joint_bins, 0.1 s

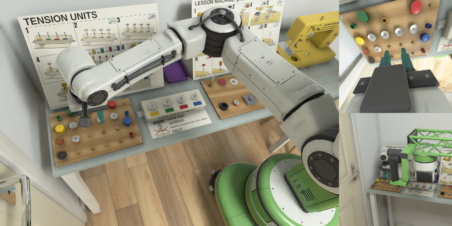R joints 81 90 -99 99 90 -81 106, 762 -355 79, -1 1 -100, -100 -5 1, 32. Torso joints 365. Base. Camera 722 42 704, -26 -49 -83, -95 30 12

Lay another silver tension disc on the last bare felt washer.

116 125 128 113 127 128 125 87 128 128 128 128
